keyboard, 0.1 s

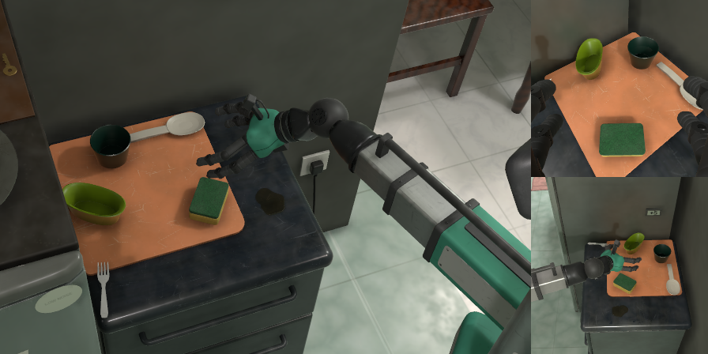R -1 1303 1050, -80 57 19, 23 0 97, 114, tips 18 -65 147, 18 65 147, -18 65 147, -18 -65 147. Camera 1534, 6 80 60, 100 -7 0

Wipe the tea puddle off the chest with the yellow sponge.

> f10 x1
